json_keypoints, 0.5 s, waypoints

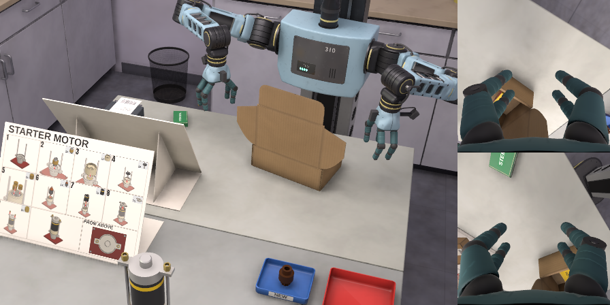R 426 -242 138, 0 1 -100, -81 58 1, 83, tips 19 -49 131, 19 50 132, -19 49 131, -19 -49 131. L 483 297 158, -2 -9 -100, 84 54 -6, 65, tips 19 41 131, 19 -41 131, -19 -41 131, -19 40 131. Base. Camera 2009 495 1124, -76 -33 -56, -42 91 3
{"right": {"points": [425.2, -243.5, 258.1, 467.3, -271.7, 137.9, 384.1, -211.8, 138.4], "thumb": [18.5, -49.1, 131.0], "index": [18.6, 49.6, 131.6], "middle": [-18.6, 49.2, 131.4], "ring": [-18.6, -49.3, 131.3]}, "left": {"points": [485.1, 307.1, 277.2, 519.0, 319.7, 155.2, 447.4, 273.7, 160.3], "thumb": [18.6, 40.6, 130.7], "index": [18.6, -40.8, 131.0], "middle": [-18.6, -40.8, 131.1], "ring": [-18.6, 40.1, 131.0]}, "base": [0.0, 0.0, 0.000]}

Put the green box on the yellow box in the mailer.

{"right": {"points": [386.0, -399.9, 239.9, 410.2, -444.6, 119.7, 361.2, -354.6, 120.1], "thumb": [18.5, -49.7, 130.8], "index": [18.6, 50.3, 131.4], "middle": [-18.6, 49.5, 131.4], "ring": [-18.6, -49.4, 131.2]}, "left": {"points": [484.9, 306.1, 277.6, 518.8, 318.8, 155.6, 447.3, 272.9, 160.6], "index": [18.6, -40.5, 131.0], "middle": [-18.6, -40.6, 131.1], "ring": [-18.6, 40.7, 131.0]}, "base": [0.1, 0.1, 0.000]}
